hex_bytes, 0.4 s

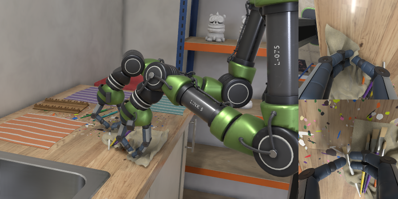R -109 409 1088, 2 100 -1, 100 -2 -9, 6, tips 0 -12 129, 12 10 131, -12 10 131. L -17 405 902, 4 100 7, -97 3 25, 0, tips 0 14 143, 12 3 144, -12 4 145. Base. Camera 1330, 1 27 96, 100 -5 0

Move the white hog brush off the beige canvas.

7D07FD7EE7FF8037DBDFA80080080080080E7FF800800800800800800800800800FF3800800800800800800800800800800800800
